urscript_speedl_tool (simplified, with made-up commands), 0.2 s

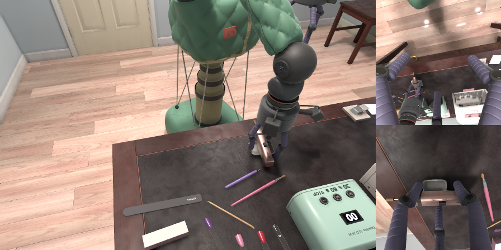R 199 486 407, 0 100 0, 54 0 -84, 62. L 308 307 662, 0 100 0, 87 0 49, 102. Camera 514, -1 71 71, 100 1 0

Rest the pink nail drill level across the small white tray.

right: speedl(in_tool([0.000, 0.000, -0.018, 0.00, 0.00, 0.00]), a=5)
right: rq_move(100)
left: speedl(in_tool([0.000, 0.000, 0.000, 0.00, 0.00, 0.00]), a=5)
left: rq_move(0)
